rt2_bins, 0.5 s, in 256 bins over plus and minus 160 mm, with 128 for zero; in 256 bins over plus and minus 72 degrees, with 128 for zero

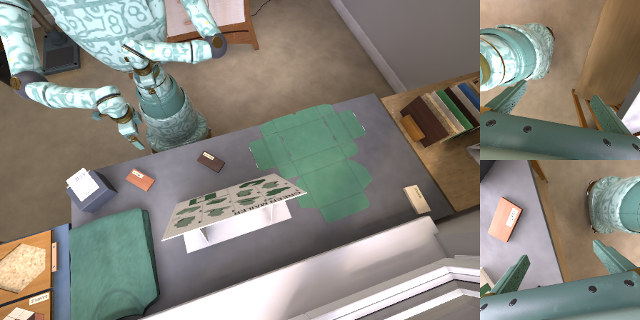R 470 -45 130, 0 0 -100, -100 0 0, 110. L 265 46 109, 0 0 -100, 100 0 0, 110. Base. Camera 977 205 872, -35 12 -93, 30 95 0

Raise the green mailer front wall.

0 128 128 128 128 128 128 0 128 128 128 128 128 128 0 144 171 129
